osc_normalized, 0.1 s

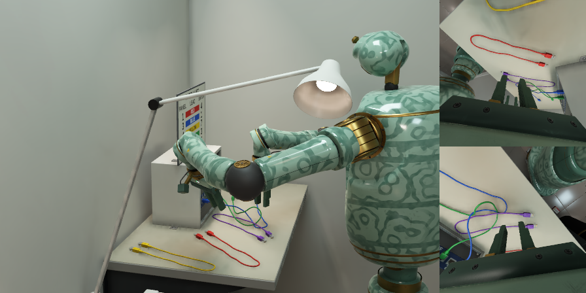R 426 104 923, 1 -1 -100, -99 15 -1, 25. L 447 306 966, -13 -45 -88, 96 -27 -1, 25. Base. Camera -507 1544 1534, 59 -77 -24, -79 -61 0

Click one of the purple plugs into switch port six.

[-0.004, 0.005, -0.007, 0.002, 0.000, -0.213, 0.54, 0.000, 0.000, 0.000, 0.000, 0.000, 0.000, 0.55, 0.000, 0.000, 0.000]
